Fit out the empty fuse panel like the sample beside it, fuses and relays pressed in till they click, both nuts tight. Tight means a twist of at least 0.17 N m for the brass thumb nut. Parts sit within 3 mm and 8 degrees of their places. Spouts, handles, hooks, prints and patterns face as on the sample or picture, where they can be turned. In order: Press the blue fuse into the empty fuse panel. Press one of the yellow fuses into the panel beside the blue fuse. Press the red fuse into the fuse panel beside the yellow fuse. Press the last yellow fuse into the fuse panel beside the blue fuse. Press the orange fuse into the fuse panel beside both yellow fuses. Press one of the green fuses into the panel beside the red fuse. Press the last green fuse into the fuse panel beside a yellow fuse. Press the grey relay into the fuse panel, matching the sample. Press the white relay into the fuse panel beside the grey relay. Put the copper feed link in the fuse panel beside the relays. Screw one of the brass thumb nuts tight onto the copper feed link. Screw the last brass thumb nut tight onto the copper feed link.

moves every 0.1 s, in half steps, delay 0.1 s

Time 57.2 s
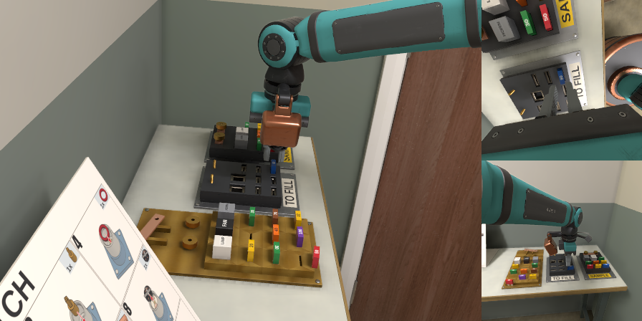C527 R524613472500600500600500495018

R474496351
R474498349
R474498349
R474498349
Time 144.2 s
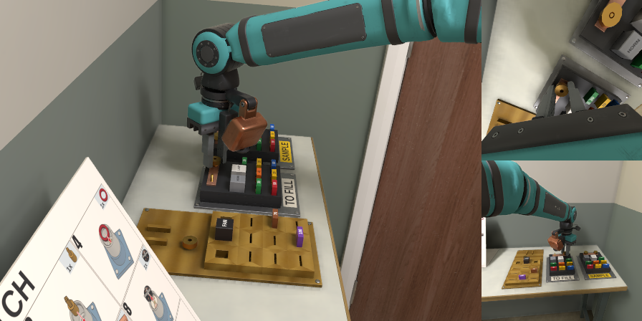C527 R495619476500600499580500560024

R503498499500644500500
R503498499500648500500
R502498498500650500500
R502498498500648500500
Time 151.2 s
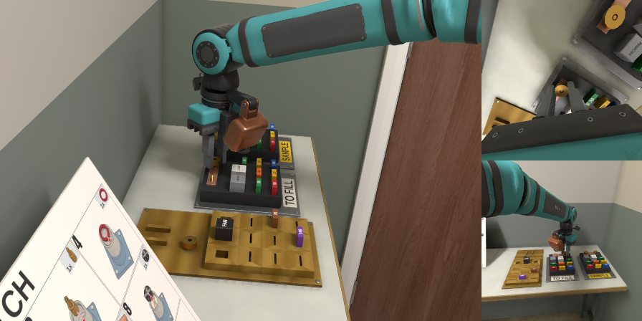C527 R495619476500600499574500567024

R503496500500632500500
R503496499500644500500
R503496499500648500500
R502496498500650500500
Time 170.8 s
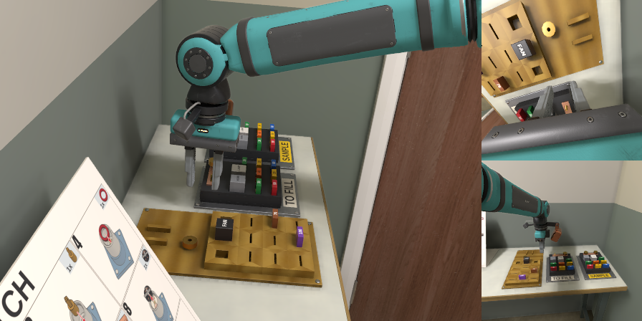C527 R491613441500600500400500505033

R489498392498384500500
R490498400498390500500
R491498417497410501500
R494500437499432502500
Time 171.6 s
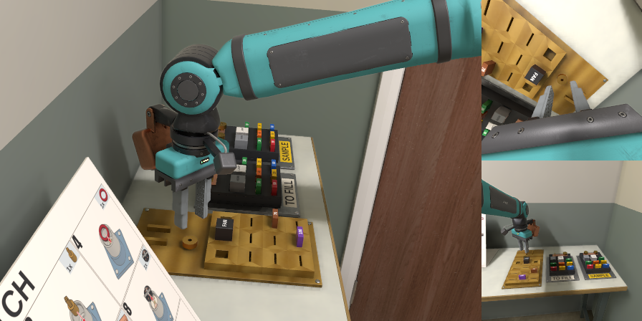C527 R488615418500600500433500426033

hold
hold
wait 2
R501518499
R501536499
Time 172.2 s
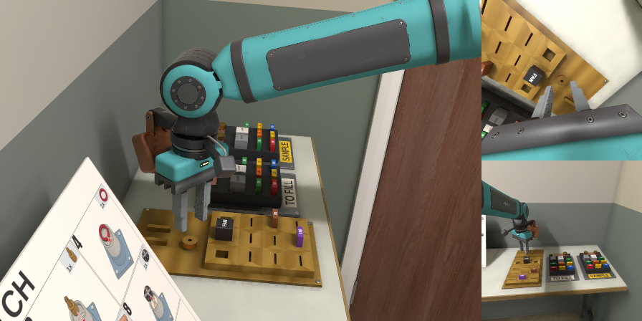C527 R488616418500600500433500426033

R501550499
R501550499
R501540499
R501530499
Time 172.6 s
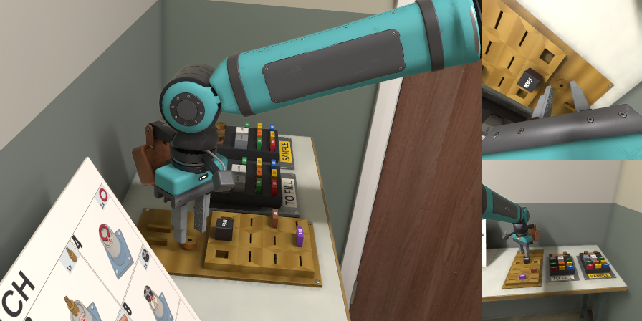C527 R488622418500600500433500426033

R501516499
hold
R503500500
R503498500500500500466
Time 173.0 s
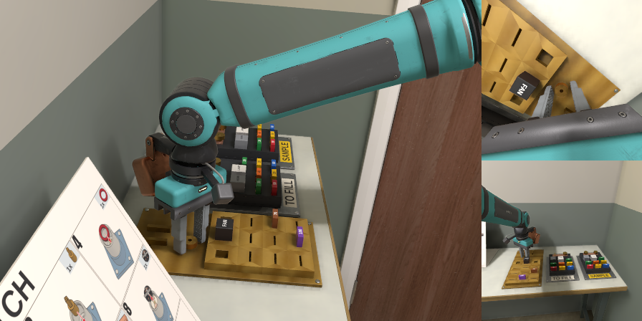C527 R488626418500600500433500426033

hold
hold
hold
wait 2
R501478499
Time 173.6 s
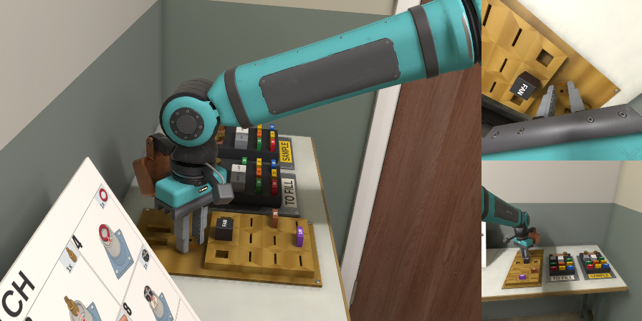C527 R488627418500600500433500426024

R501456499500498500500
R501428501500490500500
R503416506500478500500
R505432514500456500500
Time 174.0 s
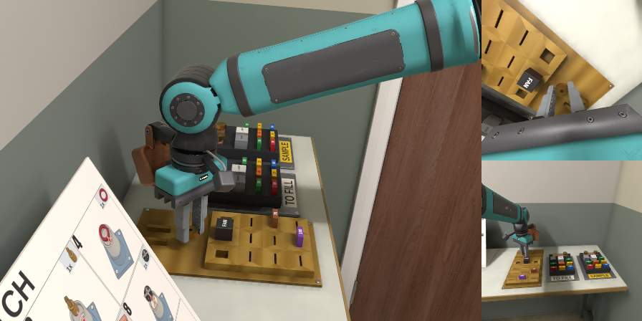C527 R488620418500600500435500424024

R506456523500432500500
R509482533500410500500
R508492542500394500500
R509496551500386500500
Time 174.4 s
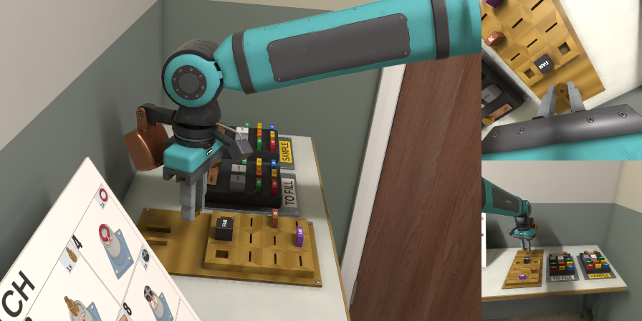C527 R488613422500600500467500406024

R511498559500382500500
R512498563500380500500
R514498565500380500500
R513496565500380500500
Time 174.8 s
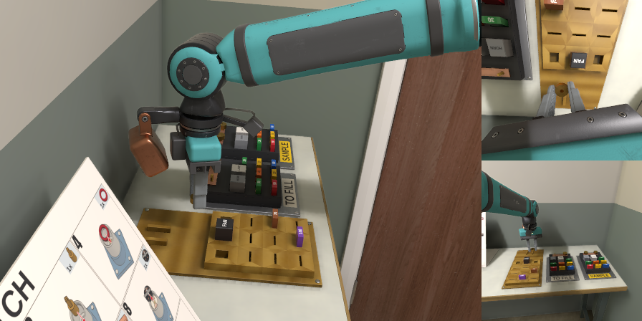C527 R490613431501600500531499405024

R512498564500380500500
R513498565500380500500
R512498565501380501500
R514498566501380502500
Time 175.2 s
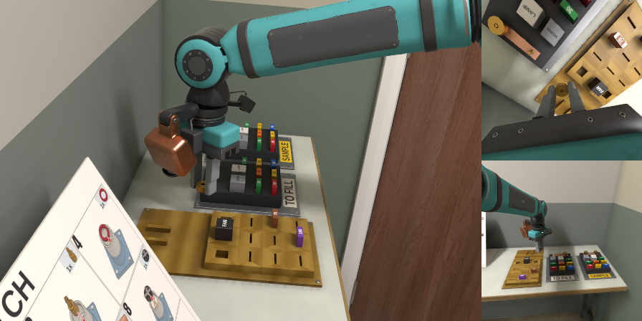C527 R491613442501600500583499445024

R512498564500380500500
R512498564500380500500
R510498559502380500500
R510496554502382500500
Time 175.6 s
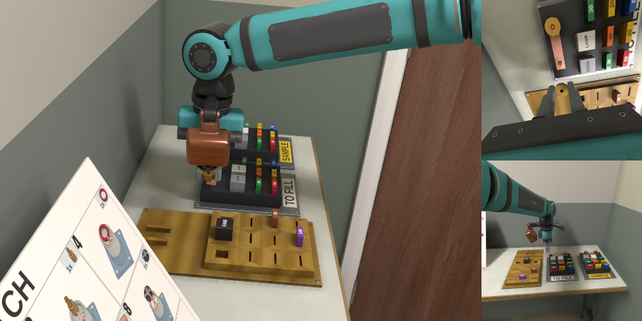C527 R493613452500600500600500508024

R511496544502386500500
R507496534500402500500
R507498524500422500500
R504502515500450500500
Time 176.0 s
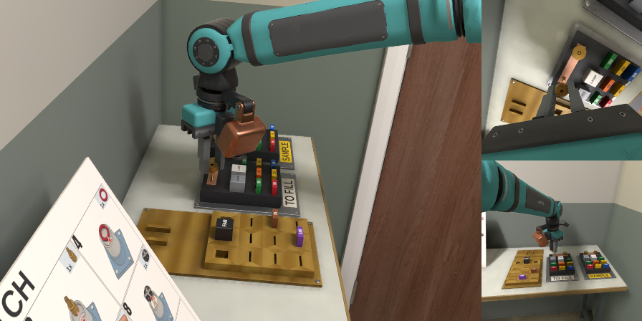C527 R494613459500600500577500564024

R503506508501472499500
hold
hold
R503500497501498502500
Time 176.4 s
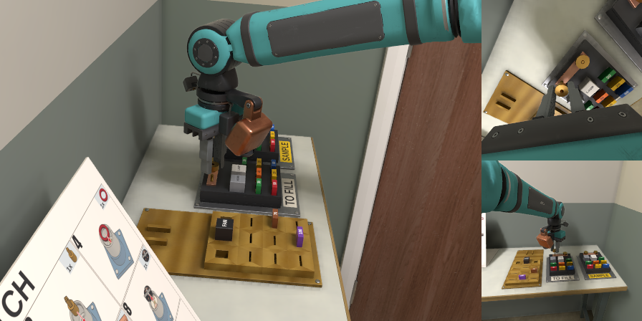C527 R494614461501600500565499576024

R503498497
hold
hold
R503502500
R503508500
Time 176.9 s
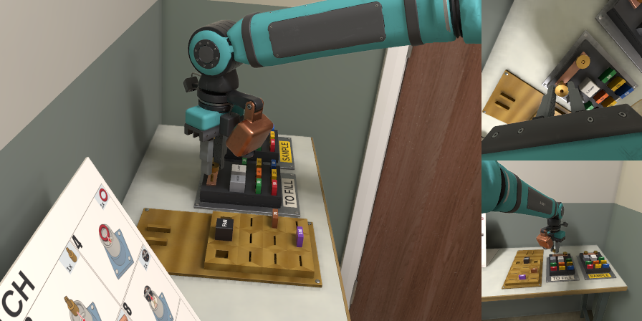C527 R494614461500600501564499576024

R503512500
R502512499
R502510499
R502510499
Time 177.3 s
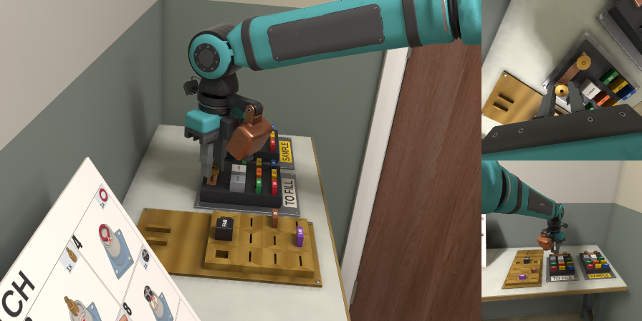C527 R495616461500600501564499576024

R502510499
R502510499
hold
hold
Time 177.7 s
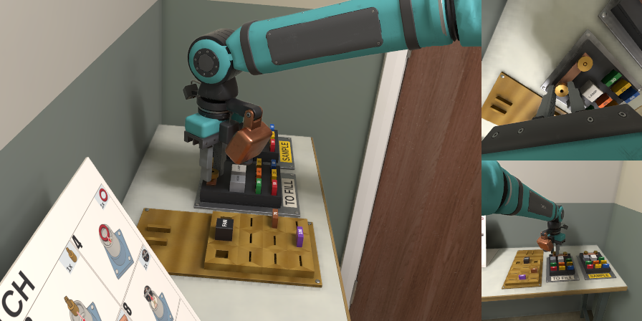C527 R494618461500600501564499576024

hold
hold
R502500499500546500500
R502500499500592500500
R503500500500632500500
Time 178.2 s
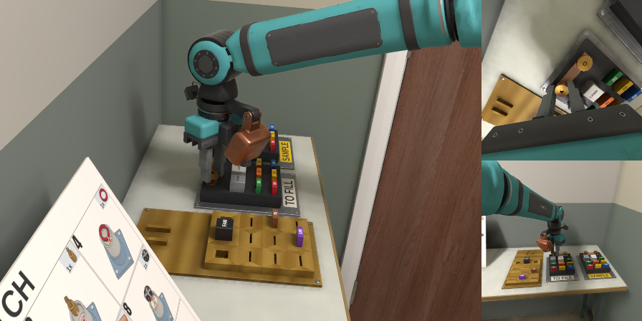C527 R494619461500600501572499570024

R503500500499644502500
R503500499499648502500
R502500499500650500500
R502500498500650500500
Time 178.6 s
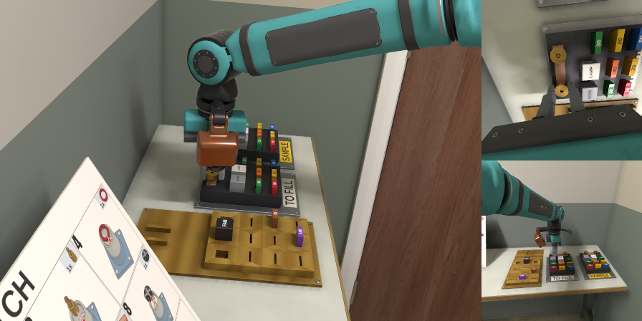C527 R495619461500600500600500499024

R502500498500650500500
R502500499501650502500
R502500499500650500500
R501500499500650500500
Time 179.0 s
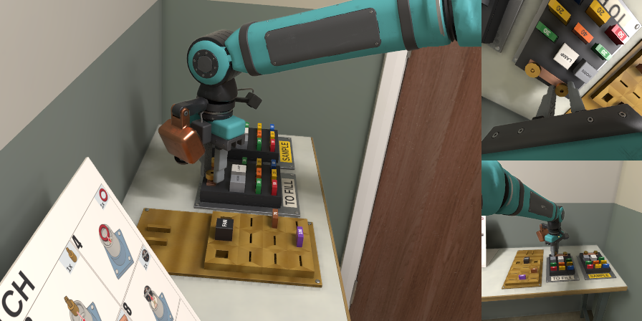C527 R495619461501600500567500426024

R501500498500650500500
R501500498502650501500
R500500500502650500500
R502500500502650500500
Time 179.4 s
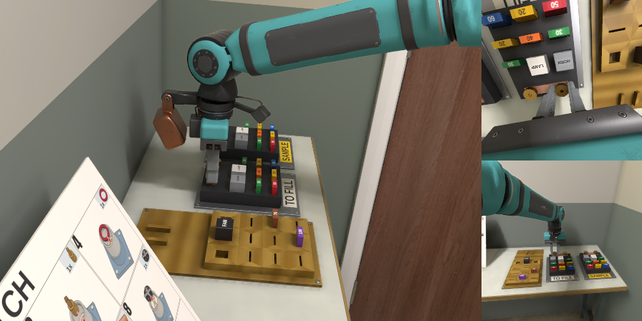C527 R495619461501600499491500400024

R502500500500652500500
R502500499501652502500
R500500500501650502500
R500500500501650501500
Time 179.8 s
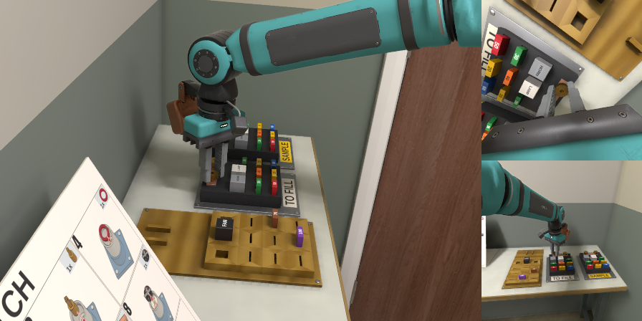C527 R495619461500600499420500440024

R502500501500650500500
R502500501500650500500
R502500500500650500500
R502500500500650500500
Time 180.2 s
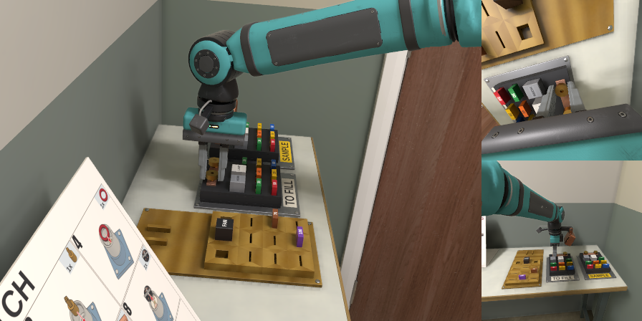C527 R494619461499600499402500518024

R502500499500650500500
R503500501500650500500
R503500500499650498500
R503500500498650499500
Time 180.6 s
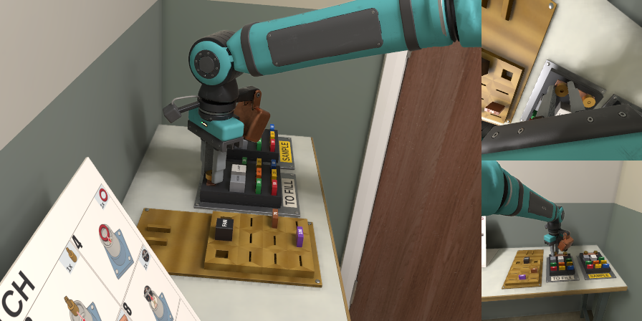C527 R494619461499600500447499585024

R503500499500644500510
R502500501500606500507
hold
hold
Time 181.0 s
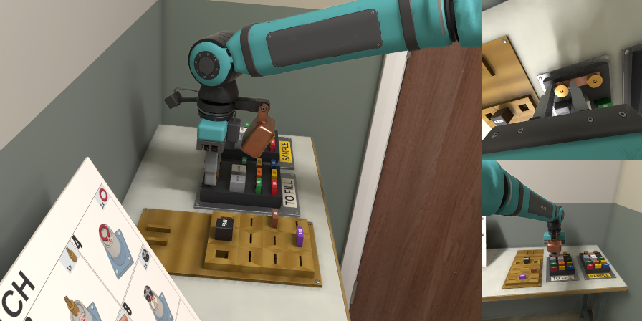C527 R494619461499600501516500599031

R502496498500498500500
R503496497500456500500
R502496498500410500500
R502496500500372500500
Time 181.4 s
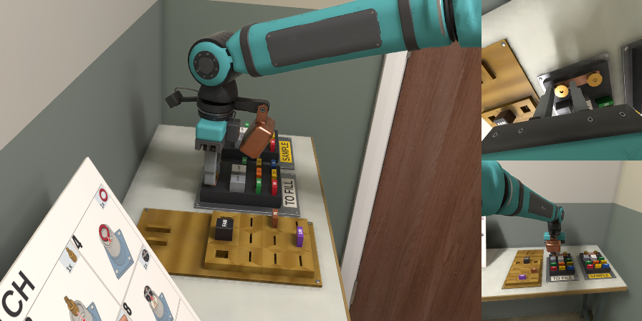C527 R494619461500600500511500599031

R502498500500356500500
R502498498500352500500
R503498499500352500500
R501496498502352501500
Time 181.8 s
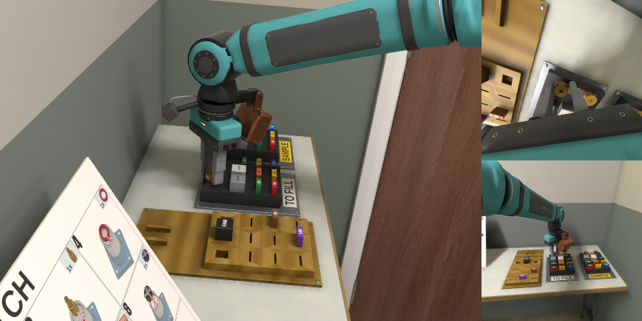C527 R494619461500600500438500578031

R501496499501352501500
R503496498501352502500
R504498499500352500500
R504498499500352500500
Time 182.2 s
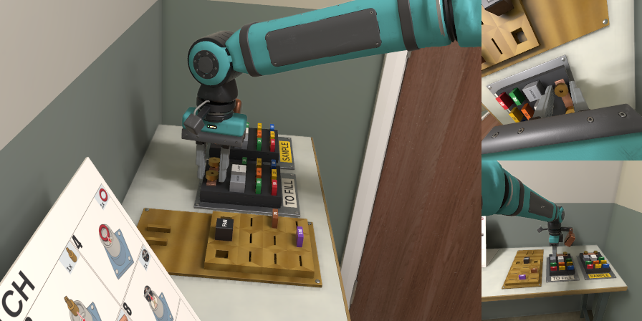C527 R494619461500600500400500508031

R502498498500352500500
R502498499500352500500
R503496499499352502500
R503496500499352502500
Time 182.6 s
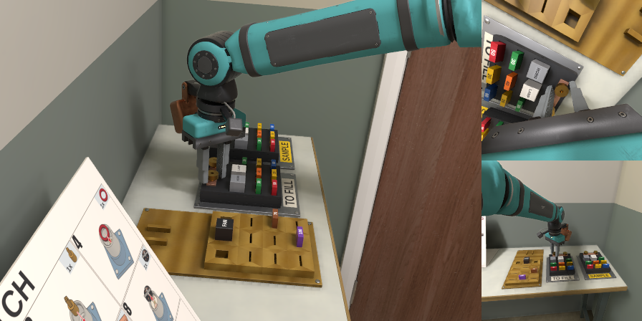C527 R495619461501600500427500432031

R502496499498352501500
R502498499500352500500
R502498499500352500500
R502498500500352500500
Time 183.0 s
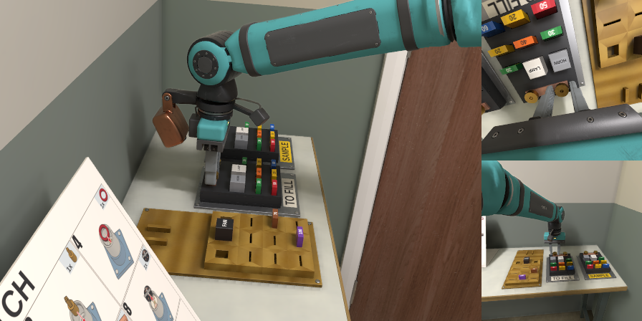C527 R494619461501600500500500400031

R502496498500352502500
R503496499499352502500
R503498499500352500500
R503498500500352500500
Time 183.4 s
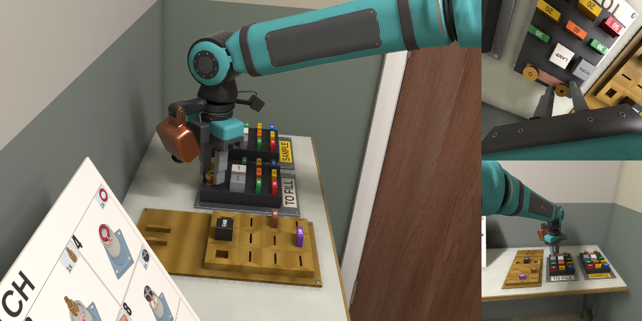C527 R495619461500600500573500432031

R502498499500352500500
R502498499500352500500
R502496500500352500500
R502498498500352500500
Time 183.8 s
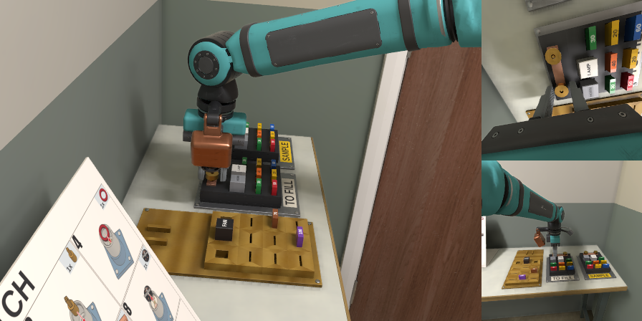C527 R495619461500600500600500507031

R502498498500360500500
R501498498500398500500
R501496498500442500500
R501496499
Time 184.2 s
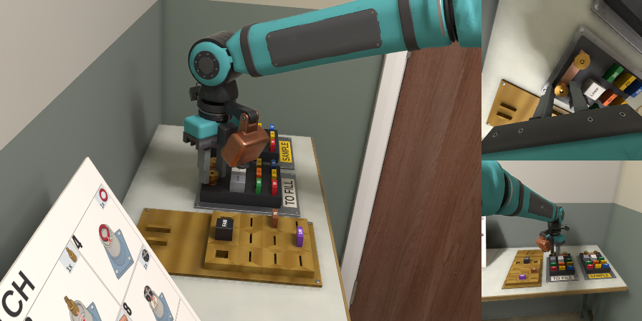C527 R495619461500600500571500571031

R501496499500496500489
hold
hold
hold
R503498500500500500495
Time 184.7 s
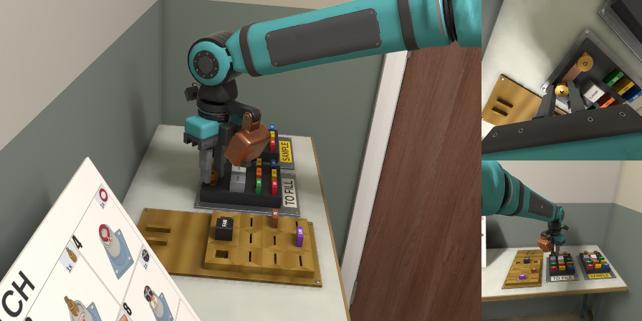C527 R494619461500600500567500574024

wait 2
R501498499501546499500
R501498499501592499500
R501498499500630500500
R503498500502644501500
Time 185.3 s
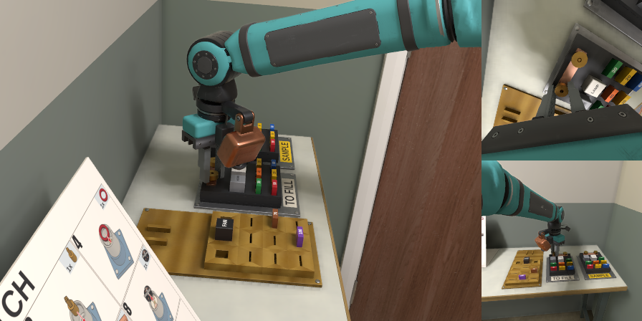C527 R494619461501600500585499553024

R503498499502646501500
R502498499500648500500
R502498498500648502500
R502498500500648502500
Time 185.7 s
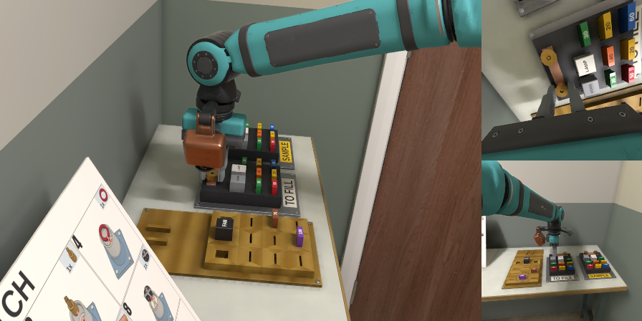C527 R495619461501600500597499475024

R502498499501648502500
R502498499500648500500
R501498499500648500500
R501498498500648500500
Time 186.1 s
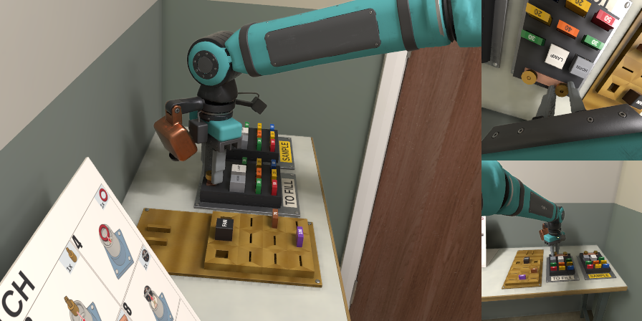C527 R495619461501600500547499412024

R503498499502648501500
R502498498502648500500
R502498500502648500500
R502498500500648500500
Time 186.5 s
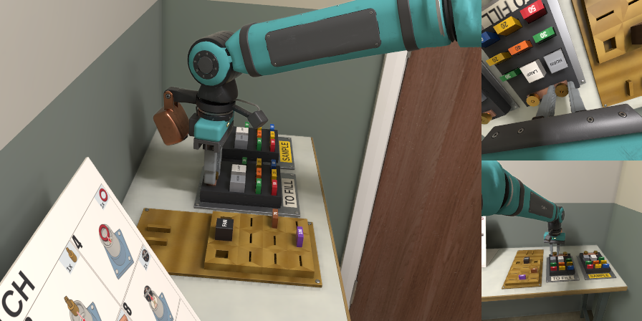C527 R495619461500600499468500405024

R502498499500648500500
R502498499500648500500
R501498499500650500500
R503498499500650500500
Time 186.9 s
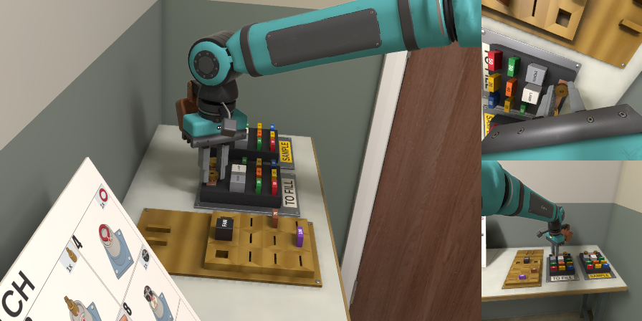C527 R495619461500600499409499459024

R502498501501648498500
R502498500500648498500
R502498500500648498500
R502498499500648500500
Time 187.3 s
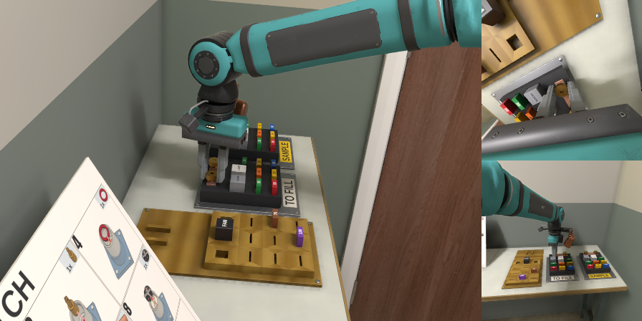C527 R494619461500600500408500540024

R502498499500648500500
R503498500500648500500
R503498500500648500500
R503498499500642500510
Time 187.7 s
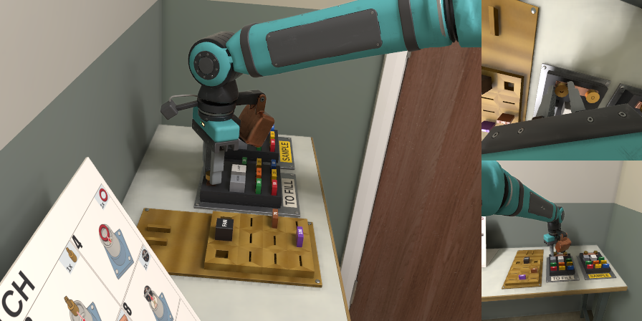C527 R494619461500600500467500594024

R502498499500602500507
R502498498500550500500
R502496498500476500500
R502496500500416500500
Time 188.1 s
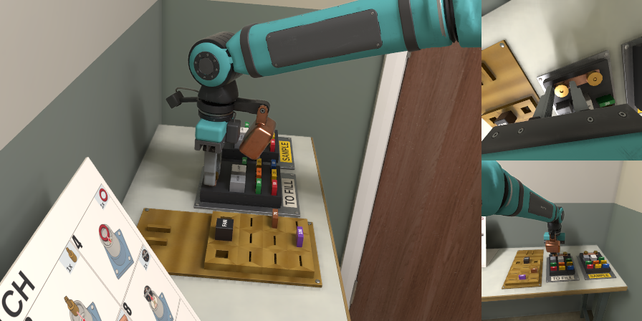C527 R495619461500600500519500598031

R502496500500374500500
R502498500500356500500
R502498498500352500500
R503498499500352500500
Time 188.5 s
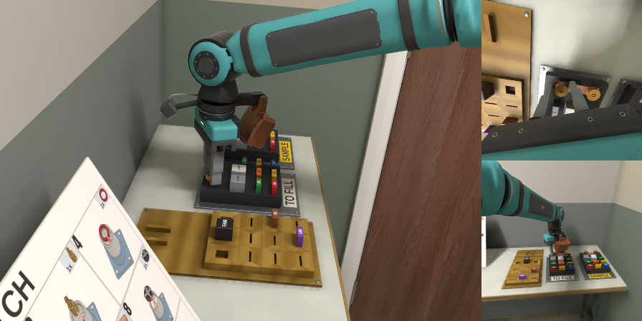C527 R494619461500600500456500590031

R501496498500352500500
R501496499501352501500
R502498499501352502500
R504498498501352502500
